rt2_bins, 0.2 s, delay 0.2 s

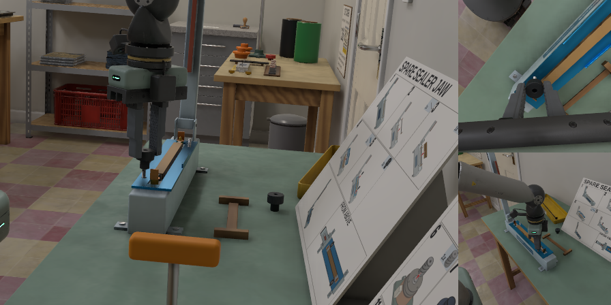R 438 -74 111, 0 0 -100, 67 74 0, 26. Base. Camera 624 -1091 360, -6 97 -23, 99 8 7

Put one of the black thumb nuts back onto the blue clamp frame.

0 128 128 124 128 128 120 255 128 128 128
